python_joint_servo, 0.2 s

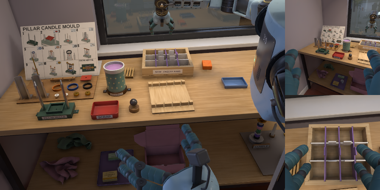R joints 78 69 -75 83 -128 91 -4, 528 -558 240, 15 -52 -84, -96 -27 0, 80, tips 19 -48 131, 19 48 131, -19 48 131, -19 -48 131. L joints -28 19 67 129 124 -86 36, 315 357 349, 70 -71 -8, -72 -70 -3, 112, tips 19 66 131, 19 -66 131, -19 -66 131, -19 66 131. Torso joints 740. Base. Camera 236 647 677, 27 -78 -57, -95 -30 -5
right.servo_j([1.360, 1.206, -1.304, 1.441, -2.228, 1.592, -0.072])
right.gripper.move(0.080)
right.move_thumb(0.019, -0.048, 0.131)
right.move_index(0.019, 0.048, 0.131)
right.move_middle(-0.019, 0.048, 0.131)
right.move_ring(-0.019, -0.048, 0.131)
left.servo_j([-0.485, 0.328, 1.172, 2.258, 2.159, -1.496, 0.621])
left.gripper.move(0.112)
left.move_thumb(0.019, 0.066, 0.131)
left.move_index(0.019, -0.066, 0.131)
left.move_middle(-0.019, -0.066, 0.131)
left.move_ring(-0.019, 0.066, 0.131)
torso.move(0.740)
base.move(0.000, 0.000, 0.000)

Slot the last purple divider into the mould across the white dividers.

finish()
